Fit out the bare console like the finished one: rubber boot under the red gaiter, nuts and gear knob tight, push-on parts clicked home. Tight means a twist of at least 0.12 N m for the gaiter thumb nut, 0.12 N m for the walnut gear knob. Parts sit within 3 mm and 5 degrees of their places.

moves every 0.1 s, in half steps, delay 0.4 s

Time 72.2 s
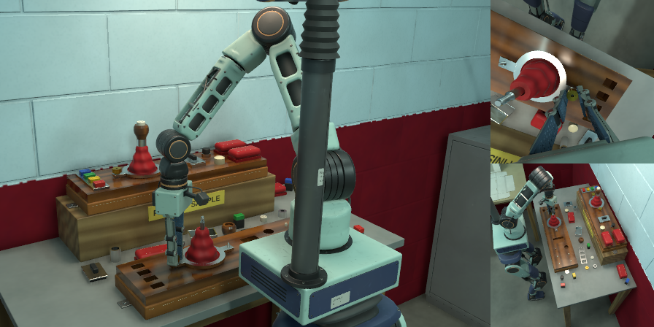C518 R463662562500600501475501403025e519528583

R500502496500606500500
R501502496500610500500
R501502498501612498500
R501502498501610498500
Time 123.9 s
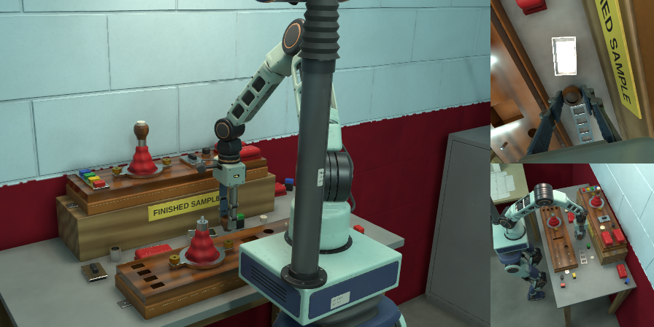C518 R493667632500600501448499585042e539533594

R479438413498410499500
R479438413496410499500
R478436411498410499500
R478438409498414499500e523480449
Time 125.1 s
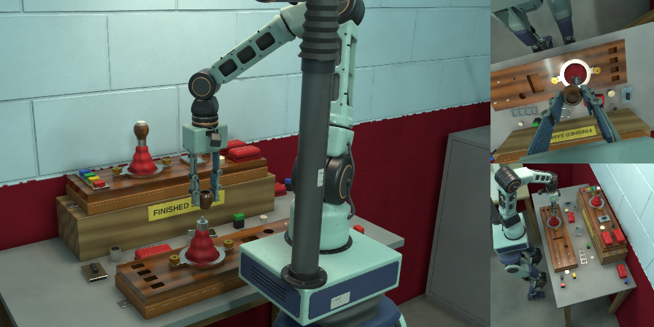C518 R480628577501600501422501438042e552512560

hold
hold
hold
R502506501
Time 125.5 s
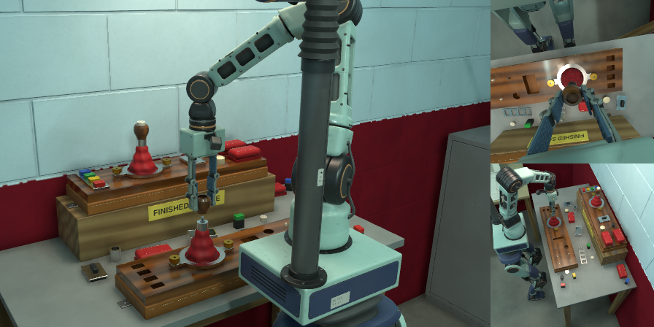C518 R479630574500600500425500433042e552512561

R502512501e489498496
R500514500
R500514500
R500518500
R501520498
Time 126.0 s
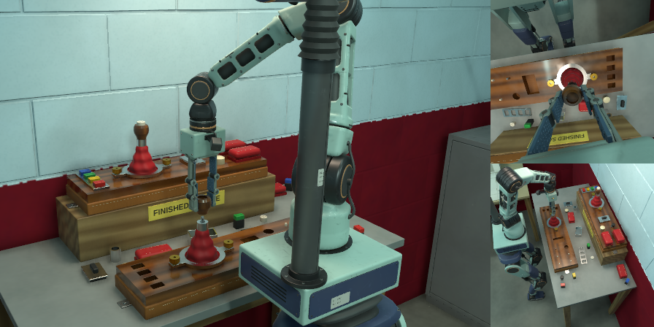C518 R479631574500600500425500434042e552512561

R501514498
hold
hold
R500502500501532498505
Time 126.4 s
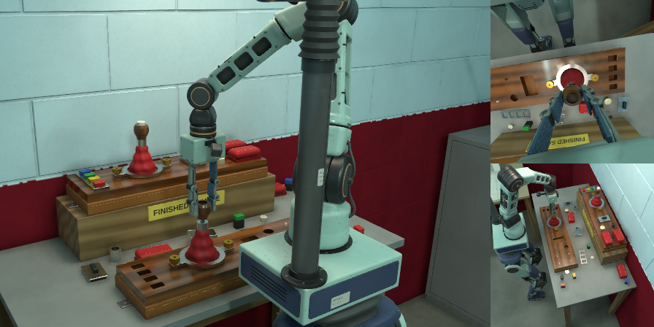C518 R479634574500600500425500434042e549512561

R500502500501566498500
R501502498501592498500
R501502498501608498500
R501502498501616498500
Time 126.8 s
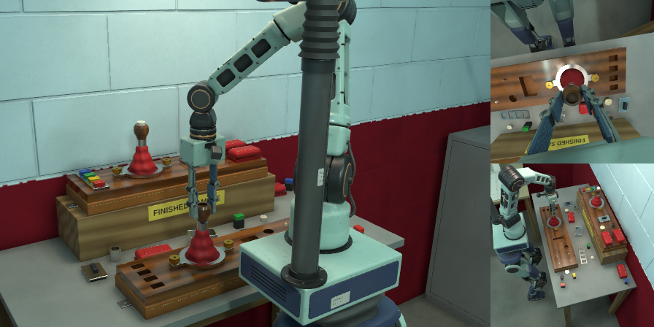C518 R479635574500600500423500436042e548512562

R501502498501616498500
R501502498501616498500
R501502498501618498500
R501502498501618498500
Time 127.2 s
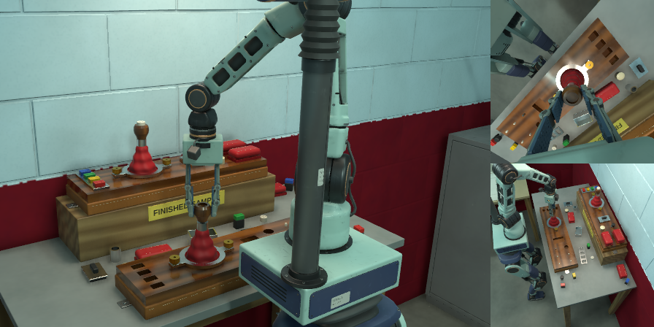C518 R479635574500600500400500502042e543509551

R501504498499618497500
R501504498498616499500
R501504498498616499500
R501504498498618499500
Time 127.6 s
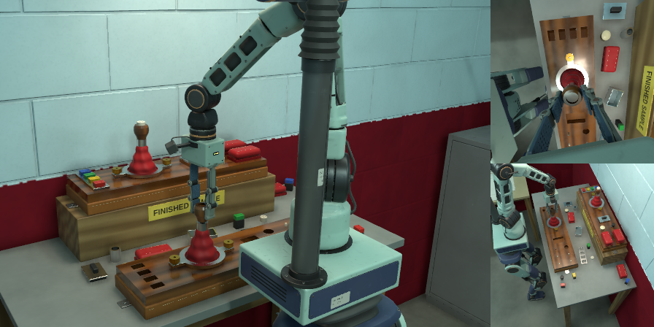C518 R479635574500600501438499578042e539508544

R501504498500618500500
R501504498500616500500
R501504498498618499500
R501504498500618500500
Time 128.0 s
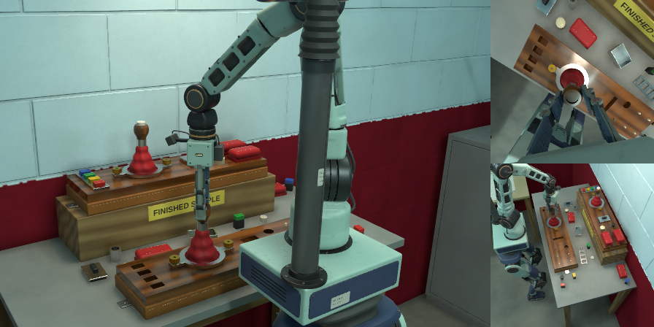C518 R479635574500600501520499598042e538508543

R501504498500616500500
R501504498500618500500
R501504498500618500500
R501504498500616500500
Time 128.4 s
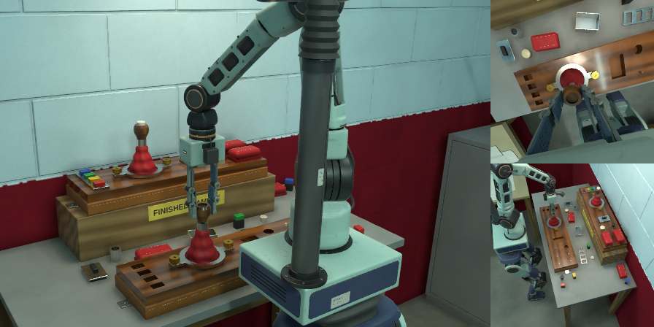C518 R479635574500600501588500547042e537508542

R501504498500618500500
R501504498500618500500
R501504498501618498500
R501504498501618498500
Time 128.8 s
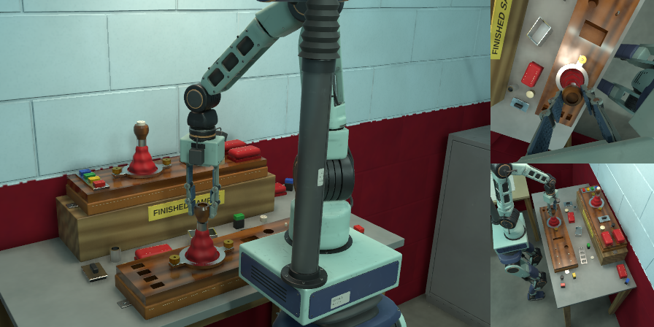C518 R479635574500600501593500463042e537508541

R501504498500612500500
R501504498500588500500
R501504498500558500500
R501504498500530500500
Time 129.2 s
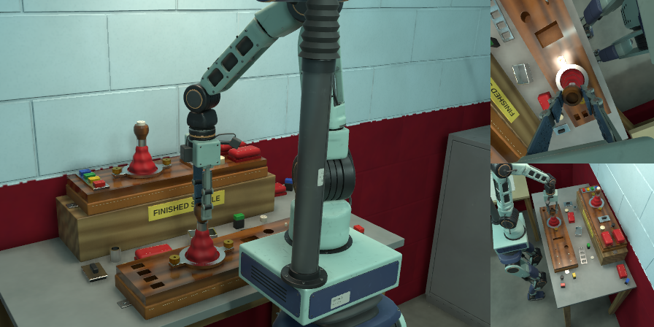C518 R479635574501600501531501405042e537508541

hold
hold
R500500500
hold
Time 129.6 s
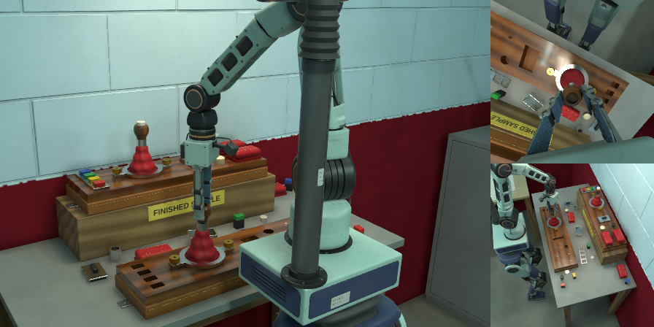C518 R479635574500600501474501403042e536508541

hold
hold
R500500500500500500510
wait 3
R500500500500498500500
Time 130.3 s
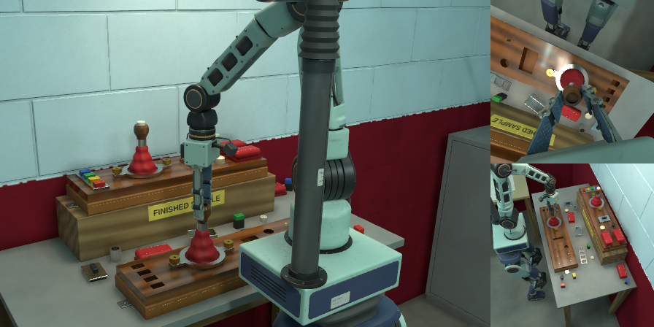C518 R479635574500600500473500404042e536508540

R500502500500476500500
R501504498500446500500
R501504498498418499500
R501502498498400499500
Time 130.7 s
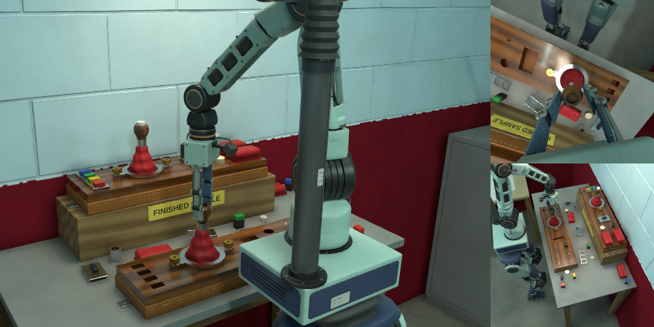C518 R479635574500600500473500404053e536508540

R500500500499392502500
R500500500499390502500
R500500500500388500500
R499500502500388500500
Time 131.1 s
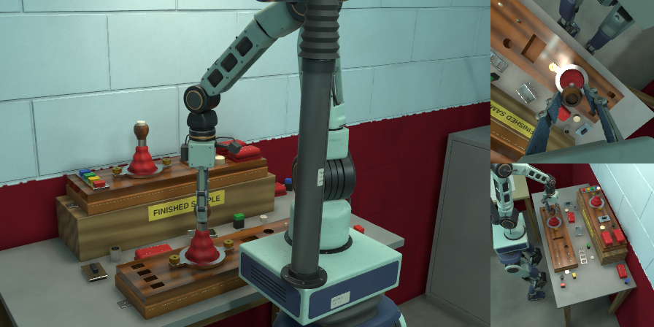C518 R479636574501600500510500401053e536508541

R500500500498388499500
R500500500498388499500
R500500500499388502500
R500500500499388502500
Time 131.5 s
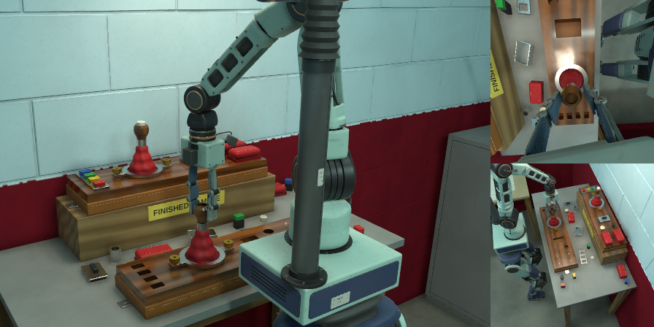C518 R479636574500600500580500440053e536508541

R500500500500388500500
R500500500500388500500
R500500500498388499500
R500498500498388499500
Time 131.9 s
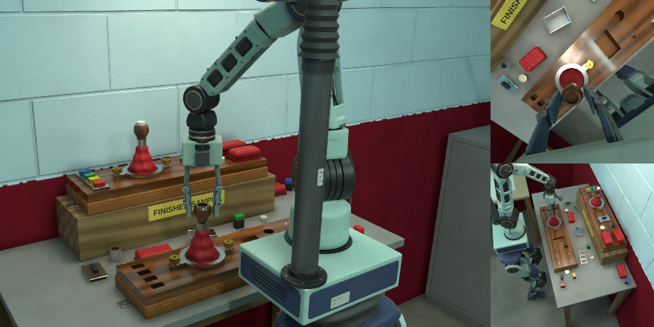C518 R479636574500600500598500520053e536508541

R500500500499388502500
R500500500499388502500
R500500500500388500500
R500500500500388500500
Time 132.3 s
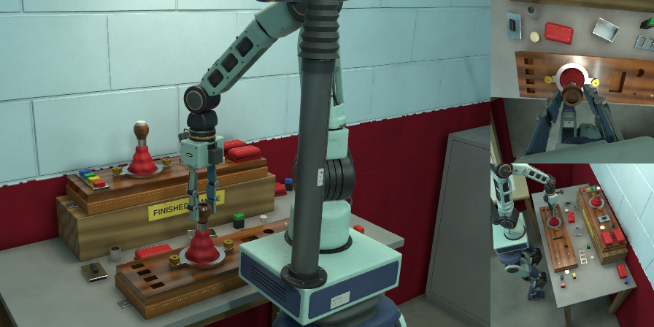C518 R479636574501600500549499587053e537508542

R500500500500388500500
R500500500500390500500e505500508
R500500500500390500500
R502500501497390501500
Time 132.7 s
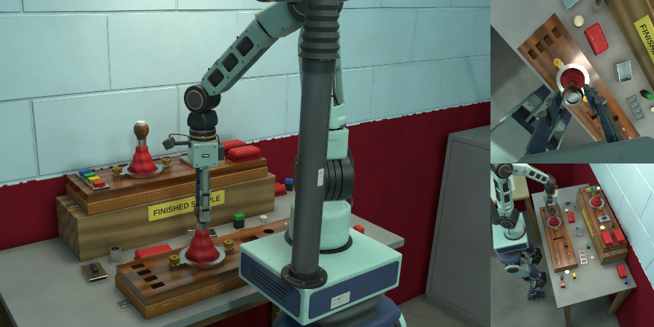C518 R479635574500600500468500595053e537508542

R500500500497410501500
R500500500500440500486
R500500500500468500500
R500500500500488500500
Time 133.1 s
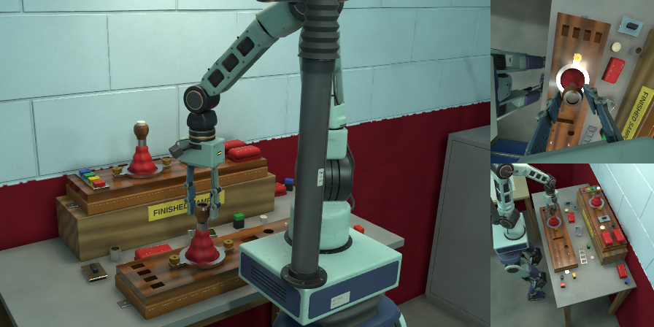C518 R479636574501600501408500539053e538508543

hold
hold
R500500500500502500494
R500500500500504500500
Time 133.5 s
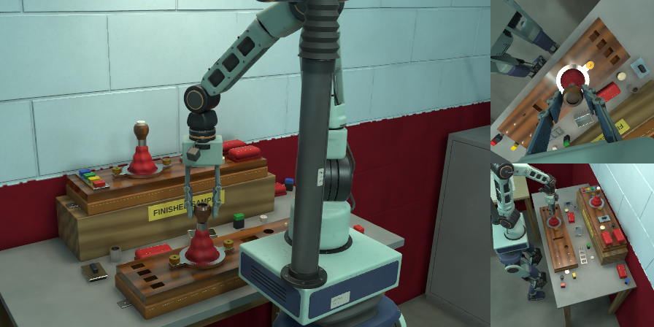C518 R479636574500600500400500490044e538508543

R500500500500524500500
R502500501500554500500
R502500501501582498500
R502500501501602498500
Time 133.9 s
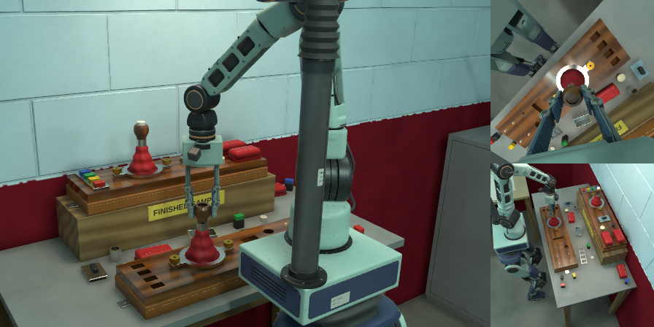C518 R479636574501600500401500489042e538508544

R502500501501612498500
R502500501501612498500
R503500499501610498500
R503500499501612498500
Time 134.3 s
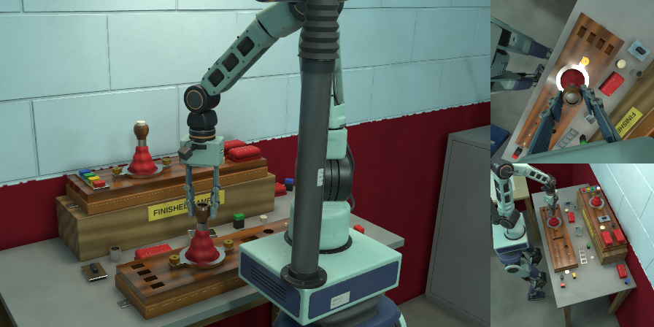C518 R479636574500600500403500526042e537508543

R503500499501612498500
R503500499501612498500
R503500499501612498500
R503500497501612498500
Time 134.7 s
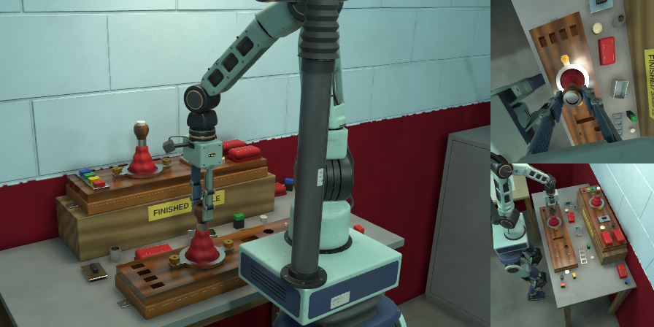C518 R479636574500600500455500589042e537508542

R503502497501612498500
R503502497501612498500
R503502497501612498500
R503502497501612498500
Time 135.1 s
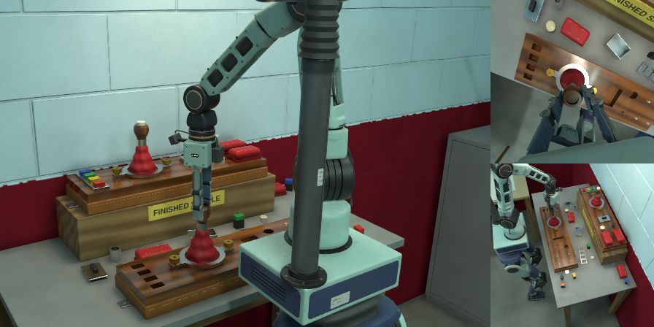C518 R479636574500600500537500593042e537508542

R501502496501612498500
R501502496501610498500
R501502496499612497500
R501502496499614497500
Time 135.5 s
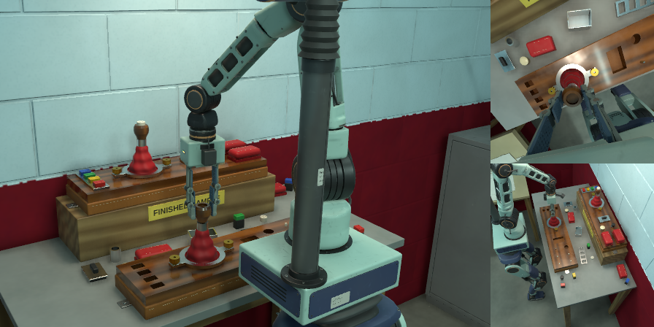C518 R479636574500600500594500534042e536508541

R501502496499612497500
R501502496499612497500
R500502496499612497500
R499502497499608497500
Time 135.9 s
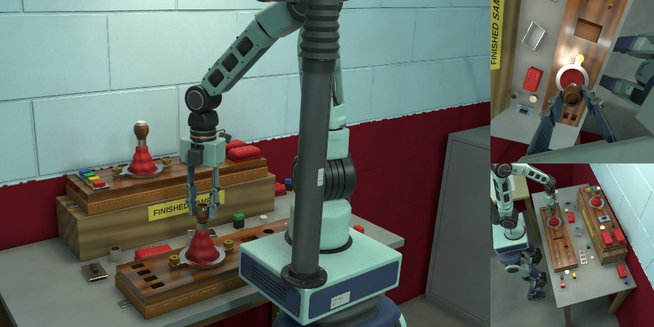C518 R479636574499600501588501452042e536508540

R499502497498588499500
R501502498498562499500
R501502498498534499500
hold
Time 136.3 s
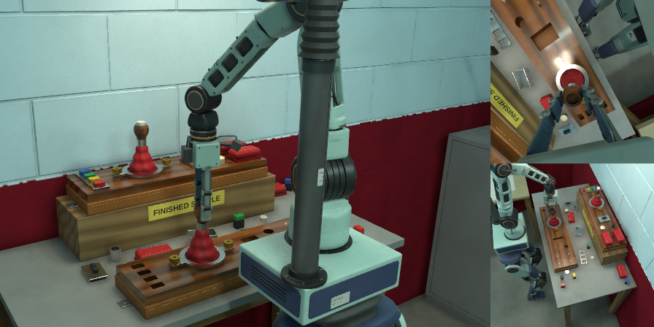C518 R479636574500600501521501402042e536508540

hold
R501502498498500499510
hold
hold
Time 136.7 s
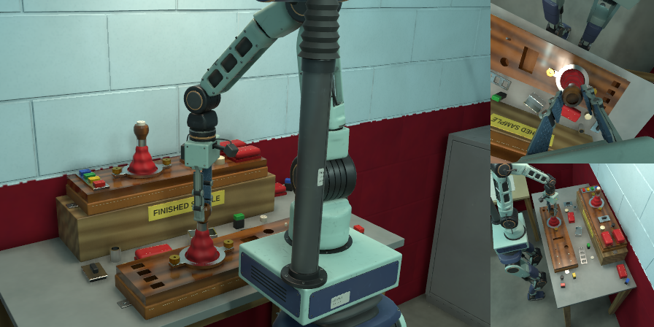C518 R479636574500600501473501404042e536508540

hold
R497500501500498500500
R499500502500474500500
R500500500500444500500
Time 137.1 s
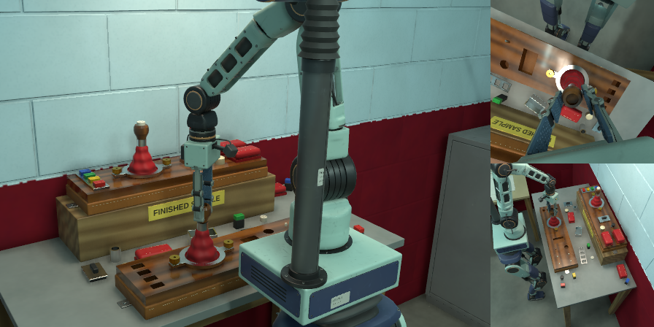C518 R479636574501600500472501404049e536508540

R500498500499418502500
R500498500499400502500
R500500500500390500500
R500502500500388500500
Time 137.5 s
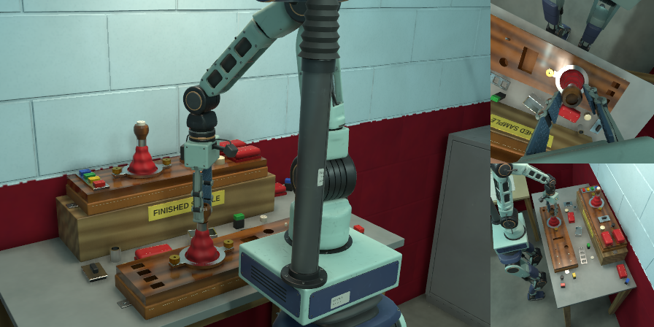C518 R479636574501600500480500402052e536508541

R500500500498388499500
R500500500498388499500
R499500502499388502500
R500500500499388502500
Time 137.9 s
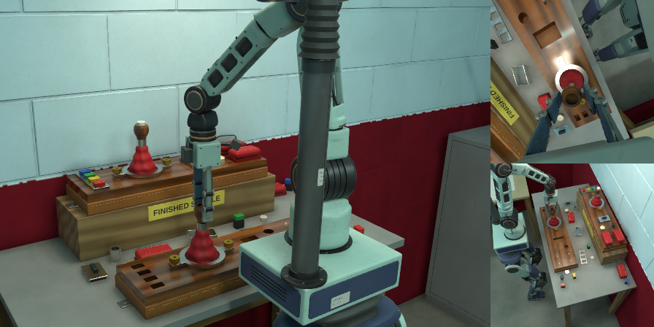C518 R479636574500600501549500413052e536508540

R500500500500388500500
R500500500498388499500
R500500500498388499500
R500500500500388500500
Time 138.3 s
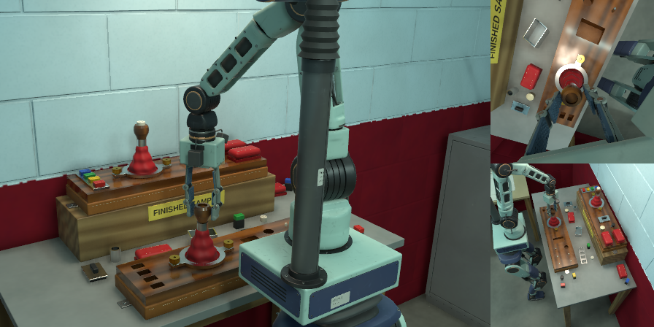C518 R479636574500600500598500478052e536508541

R500500500499390502500
R500500500499388502500
R500500500500388500500
R500500500500388500500
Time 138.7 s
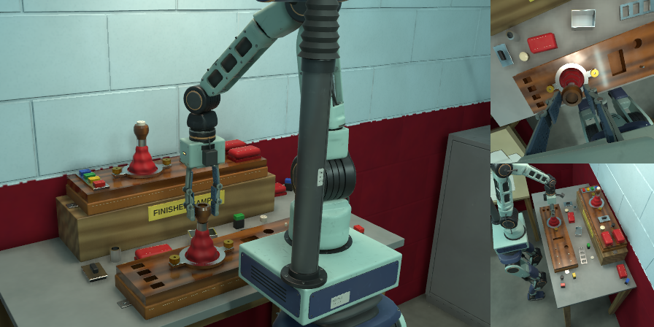C518 R479636574501600500581500559052e536508541

R500500500500388500500
R500500500500388500500
R500498500500388500500
R500498500498388499500
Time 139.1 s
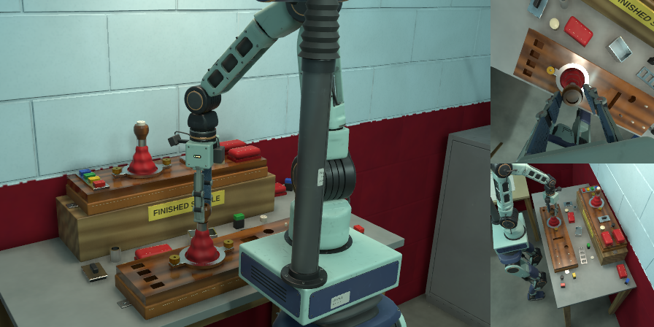C518 R479636574500600500510500600052e536508541

R500500500498390499500
R500502500499390502500
R500500500499410502500
R500500500500438500487
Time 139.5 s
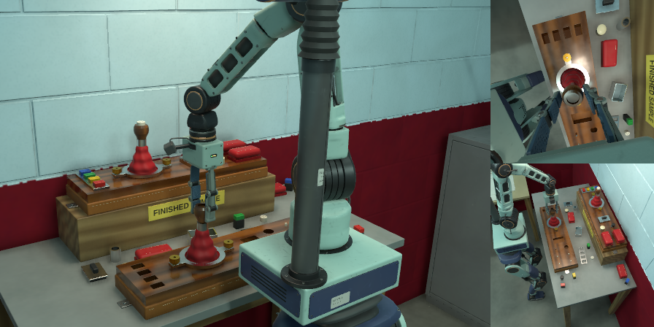C518 R479636574500600501431500573052e536508541

R500500500500468500500
hold
R501500498500498500493
R501500498500502500500
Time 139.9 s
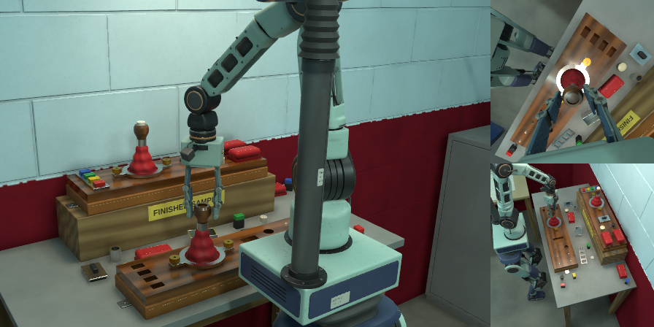C518 R479636574500600500400500504052e536508541

R501500498500526500500
R500500500500556500500
R502500501500582500500
R503500499501602498500
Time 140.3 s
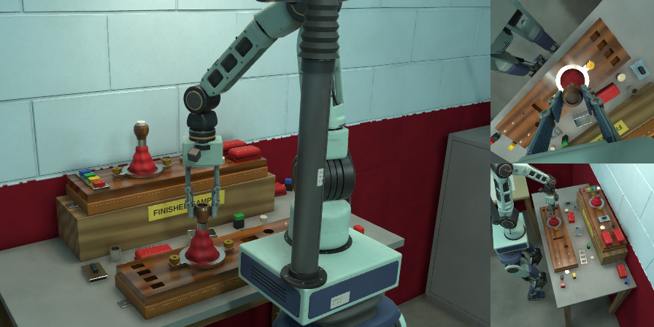C518 R479636574500600500401500489042e536508541

R503500499501610498500
R503500499501610498500
R503500499501612498500
R503500499501612498500
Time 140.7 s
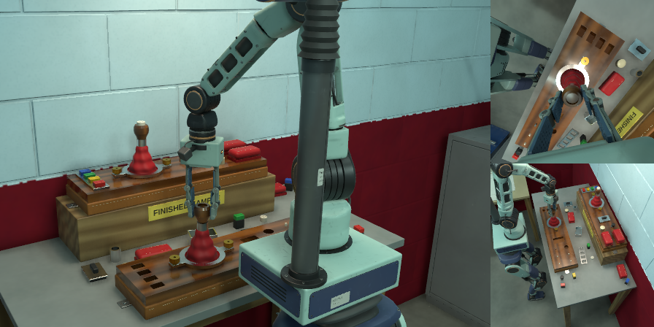C518 R479636574500600500404500527042e536508541

R503500499500612500500
R503500499500612500500
R503500499501612498500
R503500497501612498500
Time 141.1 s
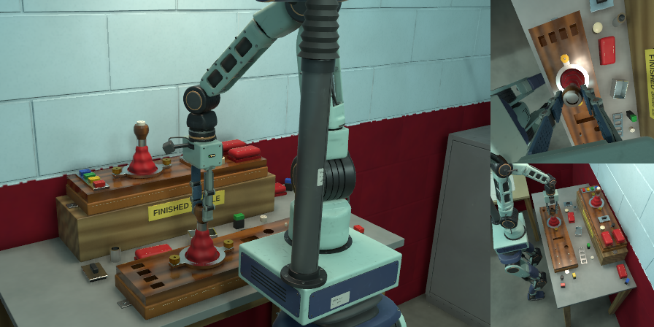C518 R479636574500600500455500589042e536508541

R503500497501612498500
R503500497501612498500
R503500497501610498500
R503500497501612498500
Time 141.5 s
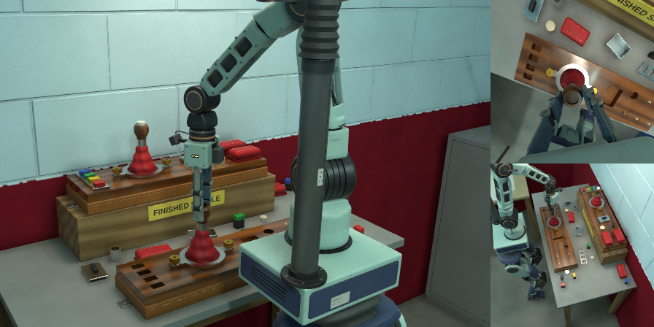C518 R479636574500600500537500593042e536508541

R501500496501612498500
R501500496501612496500
R501500496499612497500
R501500496499610497500
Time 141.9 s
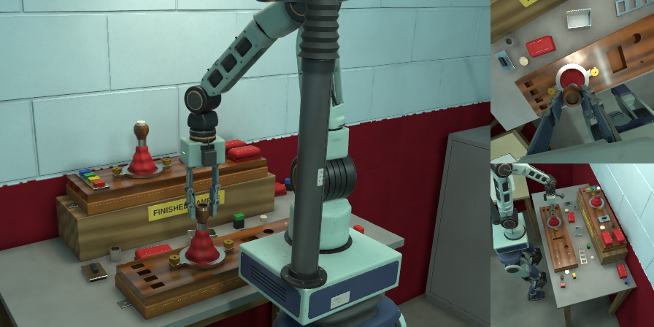C518 R479636574499600500594501534042e536508540

R501500496499612497500
R501500496499612497500
R501500498498612499500
R501500498498610499500
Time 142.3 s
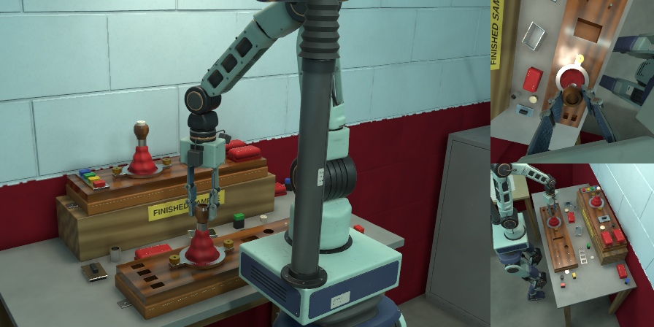C518 R479636574499600501588501452042e536508540

R501500498498588499500
R501500498498562499500
R501500498498534499500
hold
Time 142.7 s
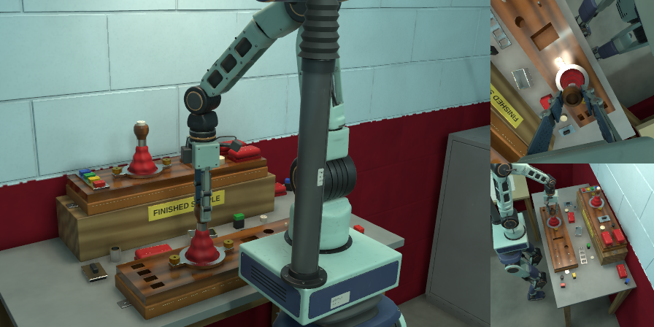C518 R479636574500600501522501402042e536508540

hold
R501500498498500499510
hold
hold
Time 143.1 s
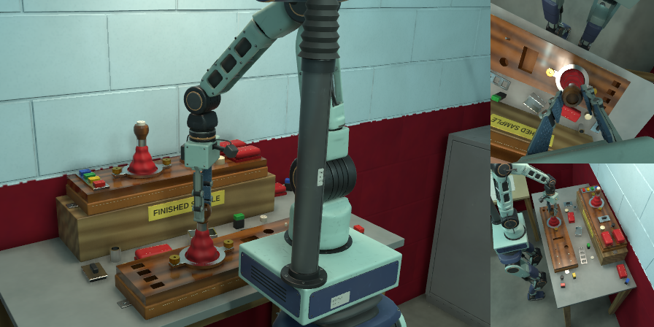C518 R479636574500600501473501404042e535508540

hold
R499500502500496500500
R499500502500474500500
R500500500500446500500
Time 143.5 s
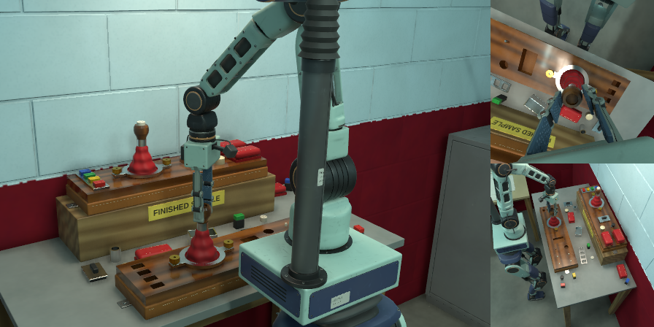C518 R479636573501600500472500404052e535508540

R500500500499418502500
R500500500499398502500
R500500500500390500500
R500500500500388500500
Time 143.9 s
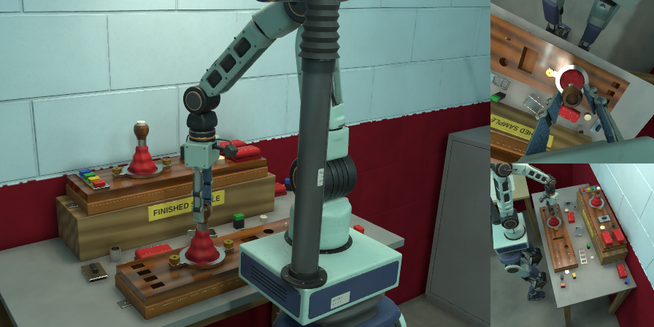C518 R479636574501600500479500402052e535508540

R500500500498388499500
R500500500498388499500
R500500500499388502500
R500500500499388502500
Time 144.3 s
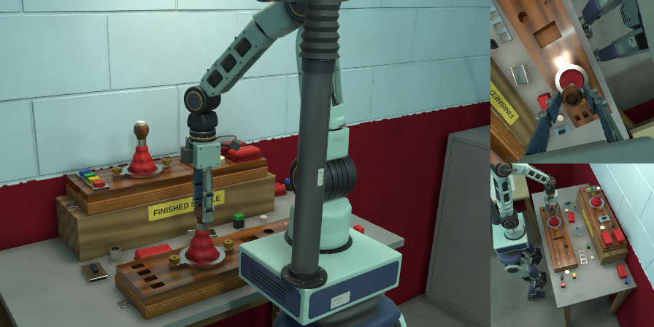C518 R479636574500600500549500413052e535508540

R500500500500388500500
R500500500498390499500
R500500500498388499500
R500500500499388502500
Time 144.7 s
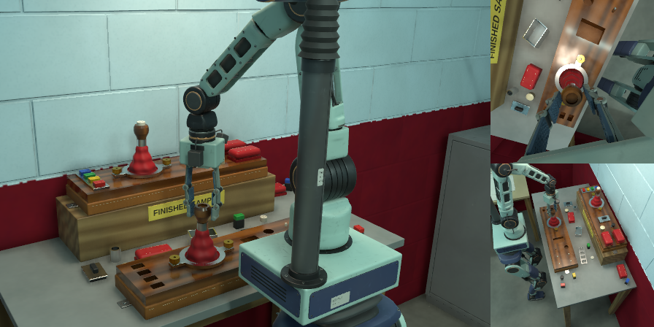C518 R479636574500600500598500478052e535508540

R500500500499388502500
R500500500500388500500
R500500500500388500500
R500500500500388500500
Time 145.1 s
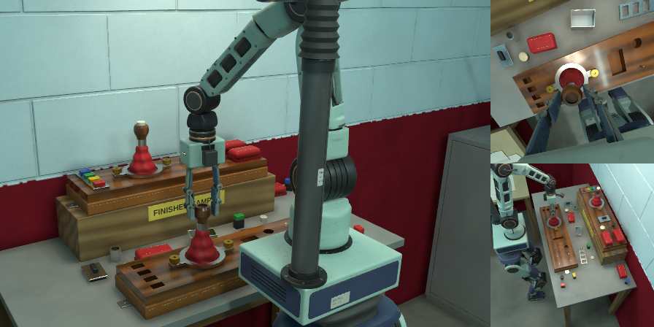C518 R479636574501600500581500559052e535508540

R500500500500388500500
R500500500498388499500
R500500500498388499500
R500500500499388502500
